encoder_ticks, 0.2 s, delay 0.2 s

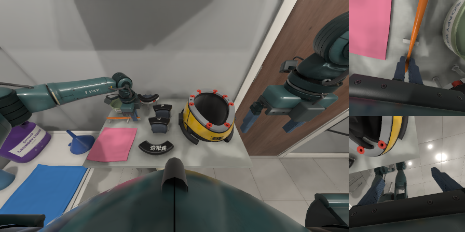R joints 111 70 -88 134 -69 101 -114, 302 -252 225, 0 0 -100, 0 -100 0, 110. L joints 84 39 -97 85 -94 78 -43, 517 204 28, 0 0 -100, 100 0 0, 10. Torso joints 431. Base. Head 0 47. Camera 109 0 478, 68 0 -73, 0 -100 0
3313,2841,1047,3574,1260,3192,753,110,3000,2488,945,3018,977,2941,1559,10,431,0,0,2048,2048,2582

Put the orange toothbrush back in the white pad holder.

3313,2841,1046,3574,1260,3192,753,110,2992,2486,943,3013,972,2933,1563,32,431,0,0,2048,2048,2582
